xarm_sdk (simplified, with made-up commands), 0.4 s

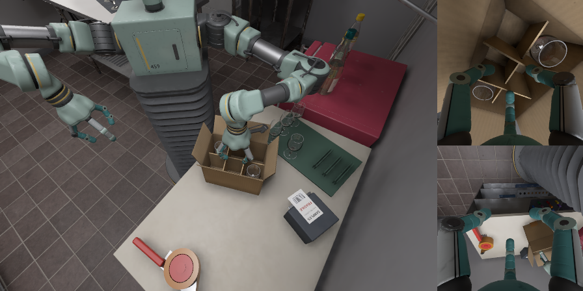R 389 -186 260, 2 21 -98, -35 92 19, 75, tips 0 -45 146, 40 23 146, -39 23 146. L 436 242 138, 1 0 -100, 76 65 1, 61, tips 0 39 146, 33 -19 147, -33 -19 146. Base. Camera 800 198 754, -55 -2 -83, 5 100 -6
right.set_servo_cartesian([389.5, -185.6, 260.4, 169.0, 5.2, -160.0])
right.set_gripper_position(447)
right.move_thumb(0.0, -45.2, 146.4)
right.move_index(39.5, 22.5, 146.4)
right.move_middle(-39.4, 22.7, 146.4)
left.set_servo_cartesian([435.6, 241.9, 138.4, 179.3, 0.3, 130.7])
left.set_gripper_position(366)
left.move_thumb(0.0, 38.9, 146.2)
left.move_index(33.3, -19.4, 146.8)
left.move_middle(-33.1, -19.4, 146.2)
base.move(0.0, 0.0, 0.0)

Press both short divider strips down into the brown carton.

right.set_servo_cartesian([390.4, -185.1, 260.2, 169.1, 5.1, -160.0])
right.set_gripper_position(450)
right.move_index(39.7, 22.3, 146.3)
right.move_middle(-39.8, 22.4, 146.3)
left.set_servo_cartesian([434.5, 242.6, 116.2, 179.8, -0.2, 130.7])
left.set_gripper_position(377)
left.move_thumb(0.0, 38.9, 146.4)
left.move_index(32.9, -19.1, 146.4)
left.move_middle(-35.2, -19.3, 147.2)
